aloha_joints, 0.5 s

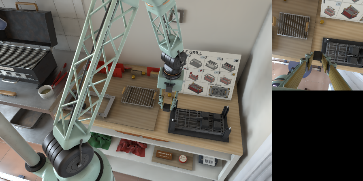R joints 24 29 130 4 21 -39, 543 -220 160, 0 3 -100, 19 -98 -3, 39. Torso joints 153. Base. Camera -176 -402 1054, 61 32 -72, 41 -91 -5
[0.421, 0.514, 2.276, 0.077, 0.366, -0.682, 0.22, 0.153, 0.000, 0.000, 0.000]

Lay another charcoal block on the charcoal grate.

[0.592, 0.592, 2.135, -0.004, 0.417, -0.784, 0.17, 0.153, 0.000, 0.000, 0.000]
